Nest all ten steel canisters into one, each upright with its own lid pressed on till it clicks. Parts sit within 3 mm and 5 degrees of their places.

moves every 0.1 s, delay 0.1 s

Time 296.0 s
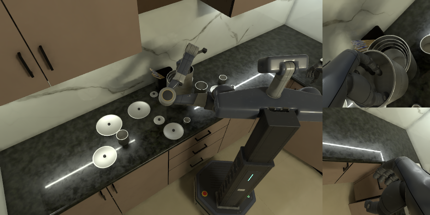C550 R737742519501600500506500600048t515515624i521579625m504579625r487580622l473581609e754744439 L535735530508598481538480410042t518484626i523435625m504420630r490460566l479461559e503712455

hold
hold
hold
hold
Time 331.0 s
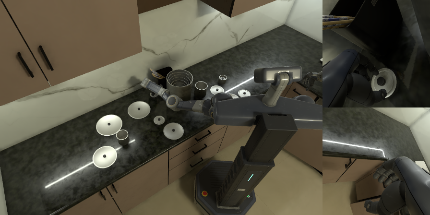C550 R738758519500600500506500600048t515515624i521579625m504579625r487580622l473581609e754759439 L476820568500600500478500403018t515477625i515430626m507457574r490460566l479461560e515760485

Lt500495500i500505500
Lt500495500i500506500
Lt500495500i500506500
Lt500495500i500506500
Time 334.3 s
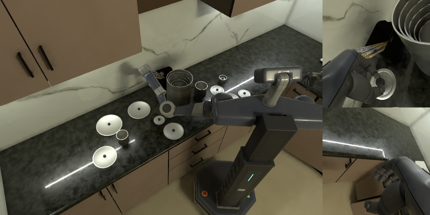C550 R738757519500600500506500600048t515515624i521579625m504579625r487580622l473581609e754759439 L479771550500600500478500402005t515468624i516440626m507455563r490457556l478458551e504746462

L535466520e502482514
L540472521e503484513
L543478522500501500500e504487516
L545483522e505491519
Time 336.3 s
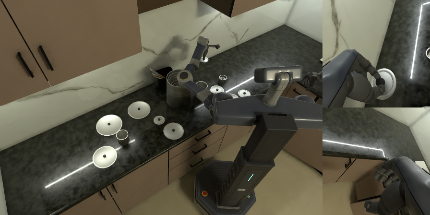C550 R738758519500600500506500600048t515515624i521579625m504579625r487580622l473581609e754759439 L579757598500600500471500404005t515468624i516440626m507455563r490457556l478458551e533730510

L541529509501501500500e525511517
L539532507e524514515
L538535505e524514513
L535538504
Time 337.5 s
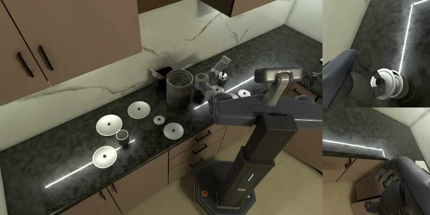C550 R738758519500600500506500600048t515515624i521579625m504579625r487580622l473581609e754760439 L624804605500600500470500405005t516468624i516440626m507454563r490457556l478458551e563750522

hold
L499499499
hold
L499499499500501500500
hold
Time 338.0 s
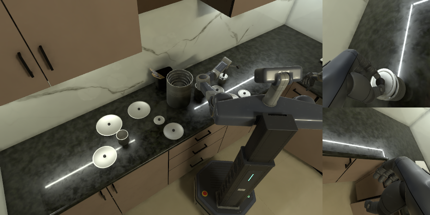C550 R738758519500600500506500600048t515515624i521579625m504579625r487580622l473581609e754760439 L626805605500600500470500405005t516468624i516440626m507454563r490457556l478458551e564750522

L498503499
L498509498
L498513498
L498512499
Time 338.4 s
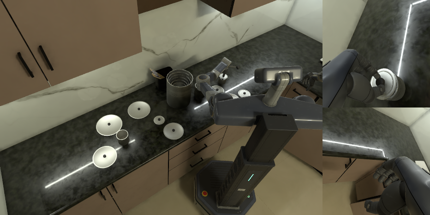C550 R738758519500600500506500600048t515515624i521579625m504579625r487580622l473581609e754760439 L626808605500600500469500405005t516468624i516440626m507454563r490457556l478458551e564752522

L499510499
L499511498
L499513498
hold
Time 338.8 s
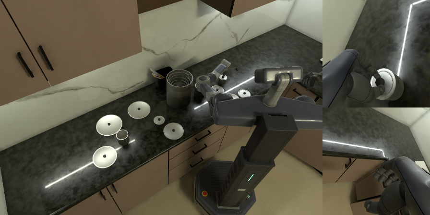C550 R738758518500600500506500600048t515515624i521579625m504579625r487580622l473581609e754759439 L626810605500600501469501405005t515468624i516441625m507454563r490457556l478458551e564753522

L499509499t502477491i504523490
L499503499
L499499498e499496501
hold
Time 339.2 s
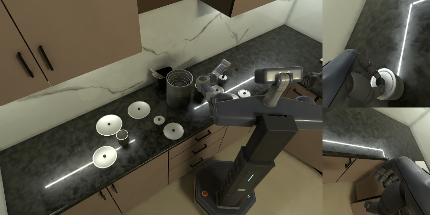C550 R738758519500600500506500600048t515515624i521579625m504579625r487580622l473581609e754760439 L625810605500600500470500405006t516468624i518441626m507455563r490457556l478458551e565753522

hold
hold
hold
L499490499t504478492
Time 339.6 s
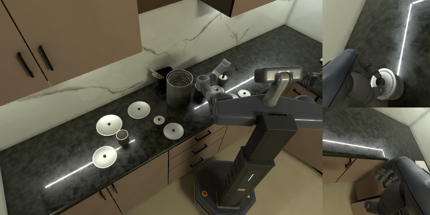C550 R738758519500600500506500600048t515515624i521579625m504579625r487580622l473581609e754759439 L626810605500600500470500405005t514468624i518441626m507455563r490457556l478458551e564752522

L499478499
L498465498t506478492
L496457495e493479502
L494451491e490477501
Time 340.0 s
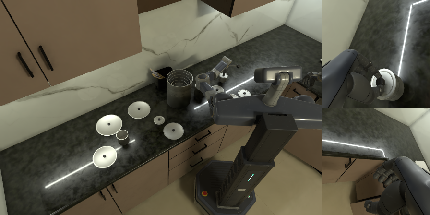C550 R738758519500600500506500600048t515515624i521579625m504579625r487580622l473581609e754759439 L625802605500600500470500405005t514468624i519441626m507455563r490457556l478458551e563749522

L491449488e486475499
L487451483
L484454478
L481457473500499500500t506477491
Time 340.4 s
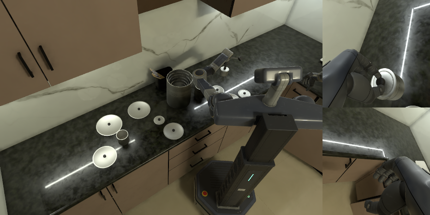C550 R738758519500600500506500600048t515515624i521579625m504579625r487580622l473581609e754760439 L622781600500600501470500405005t515468624i519441626m507455563r490457556l478458551e555739521

L477461469
L474466466499498499500e471483486
L473471463499497499500e470483483
L472475461499497500500
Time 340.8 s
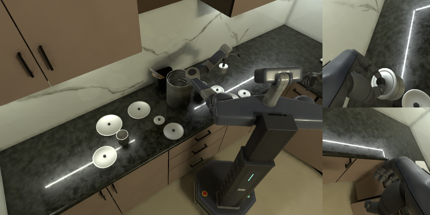C550 R738758519500600500506500600048t515515624i521579625m504579625r487580622l473581609e754760439 L612764587500600501471501404005t517468624i519440626m507455563r490457556l478458551e542731516

L471478460499498500500
L471479459499498500500
L471479459e472492474
L471479459499499500500e473492472
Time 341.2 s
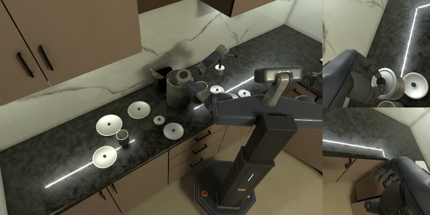C550 R738758519500600500506500600048t515515624i521579625m504579625r487580622l473581609e754760439 L600754570500600501475501403005t517468624i519440626m507455563r490457556l478458551e528727506

L471479459499498500500e476500474
L471479460499498500500
L472480462499498500500
L476483467
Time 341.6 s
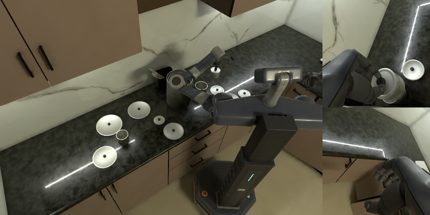C550 R738758519500600500506500600048t515515624i521579625m504579625r487580622l473581609e754759439 L588745552500600501478501403005t517468624i519440626m507455563r490457556l478458551e517726493

L481486473
L486490481499499499500t504477492
L491493488
L496496494
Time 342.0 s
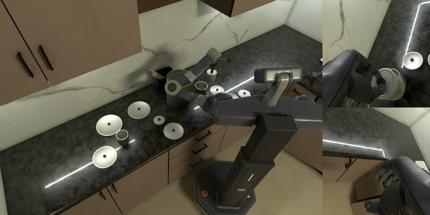C550 R738758519500600500506500600048t515515624i521579625m504579625r487580622l473581609e754759439 L579739540500600501479501402005t517468624i519441626m507455563r490457556l478458551e512726484

hold
hold
hold
hold
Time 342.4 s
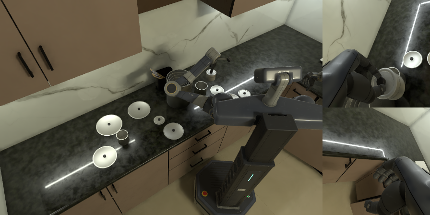C550 R738758519500600500506500600048t515515624i521579625m504579625r487580622l473581609e754759439 L578738539500600500480500402005t518468624i519441626m507455563r490457556l478458551e511726483

L499499498
L498500498e499496496
Le499496496
hold
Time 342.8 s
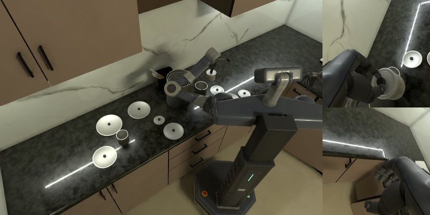C550 R738758519500600500506500600048t515515624i521579625m504579625r487580622l473581609e754759439 L578738539500600500480500402005t518468624i519441626m507455563r490457556l478458551e511726483

hold
hold
L500499499
Le504510510
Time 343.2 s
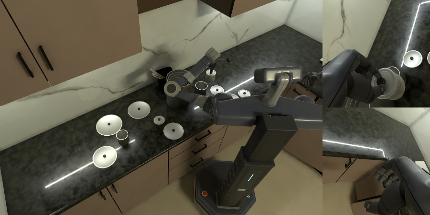C550 R738758519500600500506500600048t515515624i521579625m504579625r487580622l473581609e754759439 L578738539500600500480500402005t518468624i519441626m507455563r490457556l478458551e511725482

Le508520519
Le510523521
Le509519517
hold
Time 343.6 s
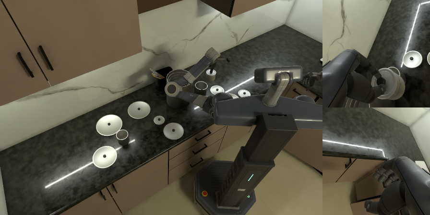C550 R738758519500600500506500600048t515515624i521579625m504579625r487580622l473581609e754759439 L578738539501600500480500402005t518468624i519441626m507455563r490457556l478458551e513733488

Lt505477491
hold
hold
hold
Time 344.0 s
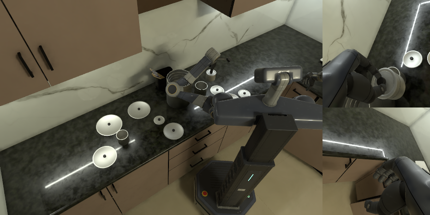C550 R738758519500600500506500600048t515515624i521579625m504579625r487580622l473581609e754759439 L578738539500600500480500402006t519468624i518441626m507455563r490457556l478458551e514735490

Lt501477492 B499502502
B495510510
B488521523
B482533535
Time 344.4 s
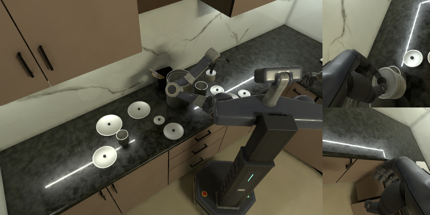C550 R736758520500600500505500600048t515515624i521579625m504579625r487580622l473581609e752759440 L576738538500600500481500402005t521468624i518441626m507455563r490457556l478458551e512735488

B476543545
B472549551
B471551554
Lt500477491 B472549553
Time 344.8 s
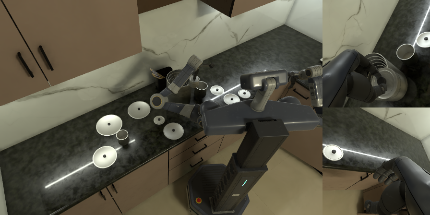C550 R703758523500600500492500600048t515515624i521579625m504579625r487580622l473581609e731759446 L542738520500600500494500400006t520468625i518441626m507455563r490457556l478458551e486735462

B474545549
B478538542
B484528531
B491517518
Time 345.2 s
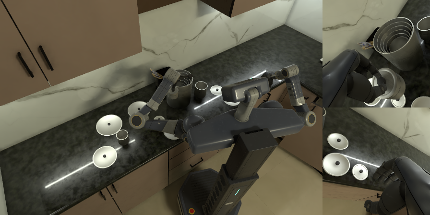C550 R667757522501600500477500597048t515515624i521579625m504579625r487580622l473581609e706759451 L508738495501600500509500400005t520468624i518440626m507455563r490457556l478458551e462735431

hold
hold
Lt500478492
hold
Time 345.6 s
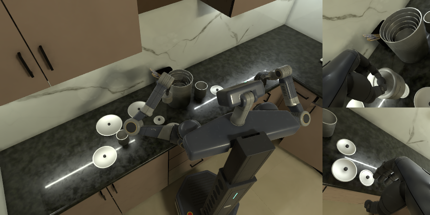C550 R660758522501600500474500597048t515515624i521579625m504579625r487580622l473581609e701760451 L502738490500600500512500401005t520468624i518440626m507455563r490457556l478458551e458734424

L497499495500500500500
hold
hold
L501499500
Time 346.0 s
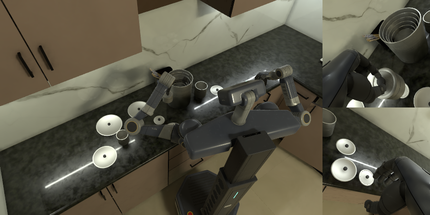C550 R660758522500600500474500597048t515515624i521579625m504579625r487580622l473581609e701759451 L502738489500600500512500401005t518468624i518440626m507455563r490457556l478458551e458735423

hold
hold
hold
L491504494e497502487
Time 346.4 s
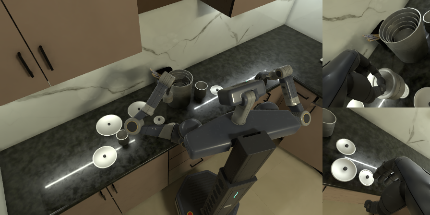C550 R661758522500600500474500597048t515515624i521579625m504579625r487580622l473581609e701759451 L502738490500600500512500401005t518468624i518440626m507455563r490457556l478458551e458734424

Re500499501 L482510491e495510477
L473516488500499500500e496520474
L466521485500498500500e498528470
L461524483e500533464
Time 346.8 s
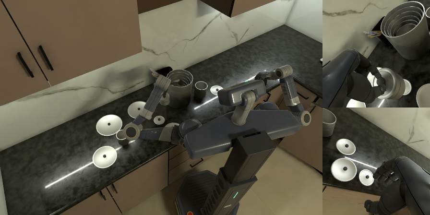C550 R661758522500600500474500597048t515515624i521579625m504579625r487580622l473581609e701759451 L495743487500600500512500401005t518468624i518440626m507455563r490457556l478458551e456739415

L459526482500499500500e504533464
L458526481500498500500e507533464
L458526481e510530467
L458526482500498500500e512528470
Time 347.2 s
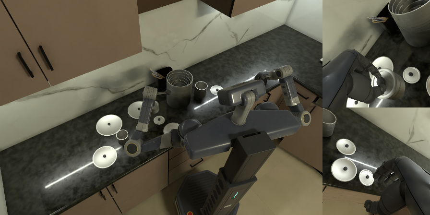C550 R660758522500600500474500597048t515515624i521579625m504579625r487580622l473581609e701759451 L477754479500600500515500401005t518468624i518440626m507455563r490457556l478458551e458754399

L458526482e513524474
L458526481500499501500e514522477
L457526481500498501500e514520480
L458526482e513517484
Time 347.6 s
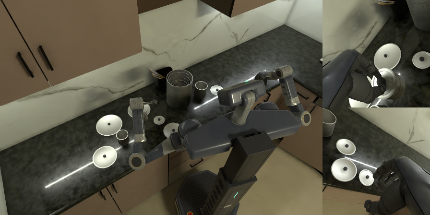C550 R660758522500600500474500597048t515515624i521579625m504579625r487580622l473581609e701759451 L458766471500600500517500401005t518468624i518440626m507455563r490457556l478458551e464765387

L458526482500498501500e511514487
L459526482e510512489
L461525482500499500500e508509493
L466521485501499500500e505505496
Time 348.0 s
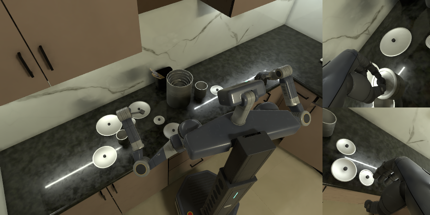C550 R660758522500600500474500597048t515515624i521579625m504579625r487580622l473581609e701759451 L439779464500600500519500402005t518468624i518440626m507455563r490457556l478458551e469772381

L472517487500498501500
L481511491500499501500
L489506494
L495502497
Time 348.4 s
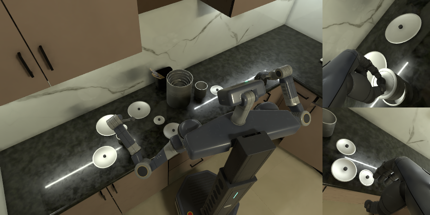C550 R660758522500600500474500597048t515515624i521579625m504579625r487580622l473581609e701759451 L426787458500600500521500402005t518468624i518440626m507455563r490457556l478458551e471774380

hold
hold
hold
hold
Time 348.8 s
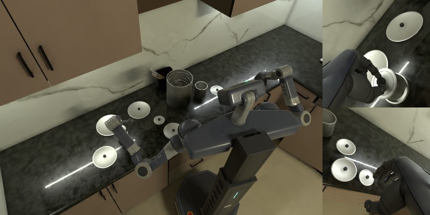C550 R660758522500600500474500597048t515515624i521579625m504579625r487580622l473581609e701759451 L425788458500600500521500402005t518468624i518440626m507455563r490457556l478458551e471774380

L501498499
L502498500
hold
hold
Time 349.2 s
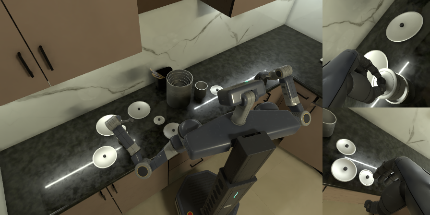C550 R660758522500600500474500597048t515515624i521579625m504579625r487580622l473581609e701759451 L425788458500600500521500402005t518468624i518440626m507455563r490457556l478458551e471774380

hold
hold
L498500498
L496502498
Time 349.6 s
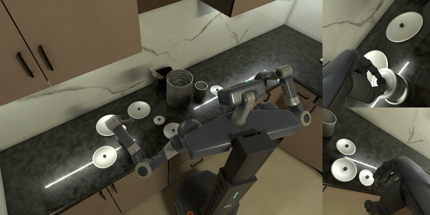C550 R660758522500600500474500597048t515515624i521579625m504579625r487580622l473581609e701759451 L425788458500600500521500402005t518468624i518440626m507455563r490457556l478458551e471774380

L497507499
L500513499
L501517499
L501519499501499501500
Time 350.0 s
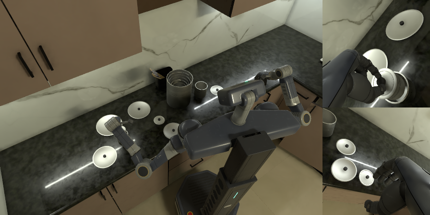C550 R660758522500600500474500597048t515515624i521579625m504579625r487580622l473581609e701759451 L424791458500600500521500402005t518468624i518440626m507455563r490457556l478458551e472776380

L502524498501499502500
L502527498501500502500e513515496
L502523498501500502500
L501517498501500502500e511513503
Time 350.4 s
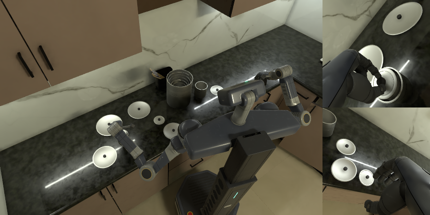C550 R660758522500600500474500597048t515515624i521579625m504579625r487580622l473581609e701759451 L425802457498600501522502402005t518468624i518440626m507455563r490457556l478458551e477782380

L501512499e509512507
L501508500e506509507
L501503499
hold
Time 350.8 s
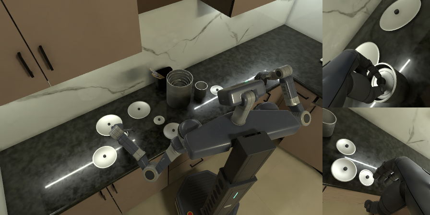C550 R660758522500600500474500597048t515515624i521579625m504579625r487580622l473581609e701759451 L425809457497600502522503402005t518468624i518440626m507455563r490457556l478458551e481787381

hold
hold
Lt501489497i500512496
Lt499500500i500501500
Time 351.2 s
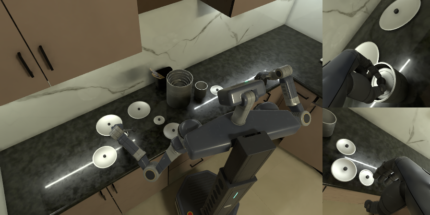C550 R660758522500600500474500597048t515515624i521579625m504579625r487580622l473581609e701759451 L425809457496600502522503402005t518468624i518440626m507455563r490457556l478458551e481787382

L500498499t500501500i500498500
L500496499t500502500i500497500
L500490499t500502500
L501484500i500499500
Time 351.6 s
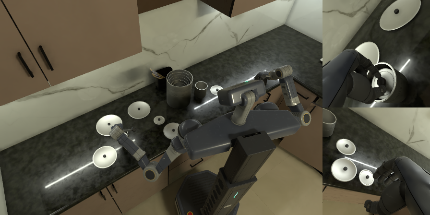C550 R660758522500600500474500597048t515515624i521579625m504579625r487580622l473581609e701759451 L425808457496600502522503402009t517470625i518438626m507455563r490457556l478458551e481787382

L501477500t499500500i499499500m500501504r500501502l500501501
L501474499m500501506r500502506l501502505
L500478499t498499500i498499500r500502504l500502504
L500486499m499500506r500503504l501502504
